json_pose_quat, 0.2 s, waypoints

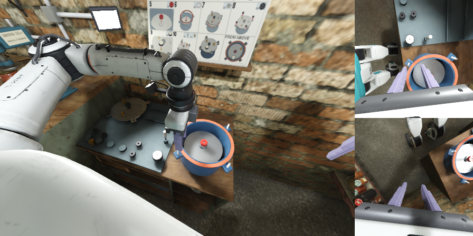R 421 -291 287, 0 0 -100, 51 86 0, 50. L 363 122 203, 0 -3 -100, 99 16 0, 48. Base. Head 25 46. Camera 143 34 565, 63 29 -72, 42 -91 0
{"right": {"position": [0.421, -0.291, 0.287], "rotation": [0.001, 0.263, 0.965, 0.000], "gripper": 0.050}, "left": {"position": [0.363, 0.122, 0.203], "rotation": [0.009, 0.647, 0.762, -0.009], "gripper": 0.048}, "base": [0.000, 0.000, 0.000], "head": [0.436, 0.805]}

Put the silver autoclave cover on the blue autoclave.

{"left": {"position": [0.387, 0.182, 0.200], "rotation": [0.014, 0.546, 0.838, -0.010], "gripper": 0.062}}
